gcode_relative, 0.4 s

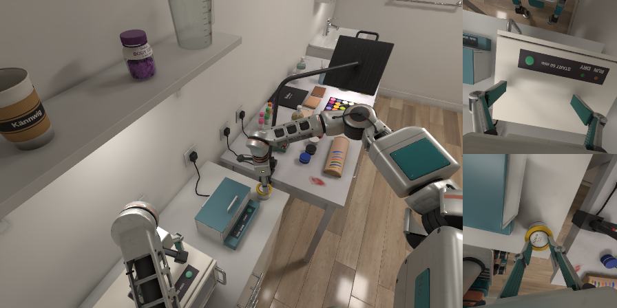R 590 -406 74, -15 -8 -98, 46 -89 0, 40. L 677 129 221, 0 0 -100, 0 100 0, 144. Camera 369 259 946, 36 -62 -70, -87 -49 -2

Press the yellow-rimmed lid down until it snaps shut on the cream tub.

T1 G91 G1 X-0.4 Y-0.2 Z-9.6
